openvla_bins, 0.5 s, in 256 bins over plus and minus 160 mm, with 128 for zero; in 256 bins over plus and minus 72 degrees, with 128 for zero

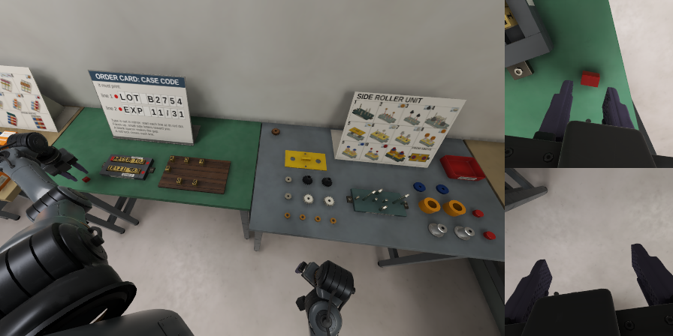R 201 384 638, 0 52 85, 74 57 -35, 94. L -741 27 800, 0 52 85, -59 69 -42, 37. Base. Head 42 59. Camera 1606, 0 -52 -85

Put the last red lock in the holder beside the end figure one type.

128 128 128 128 128 128 255 126 137 145 128 128 128 100 128 128 128 128 128
